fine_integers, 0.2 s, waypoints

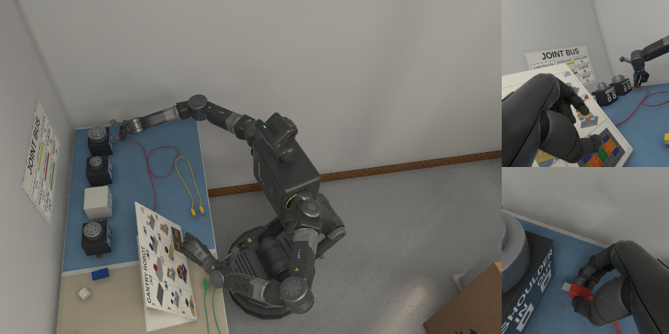R 545 -687 37, 43 -9 -90, -26 -97 -2, 11, tips 15 32 124, 24 58 125, 6 58 125, -10 43 56, -22 41 51. L 440 62 153, 3 -78 -62, -45 54 -71, 18, tips 15 -24 124, 15 -70 125, 6 -43 74, -10 -40 66, -21 -39 60. Base. Camera 606 848 1652, -28 -54 -79, -90 43 3
54515,-68668,3655,30012,-3990,6953,1129,1522,3159,12393,2374,5787,12537,640,5789,12481,-988,4313,5557,-2168,4144,5091,44043,6209,15344,6456,-25984,12723,1790,1539,-2365,12441,1474,-7010,12517,620,-4300,7396,-991,-4016,6582,-2147,-3923,5984,0,0,0

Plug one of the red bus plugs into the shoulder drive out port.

56072,-68987,3656,30077,-3872,6753,0,1757,4459,11993,2272,5189,12314,566,5223,12218,-1001,4343,5538,-2111,4100,5179,44110,6206,15309,6453,-25966,12740,1782,1584,-2414,12439,1507,-6944,12511,608,-4323,7432,-995,-4023,6569,-2125,-3925,5989,-42,-12,0
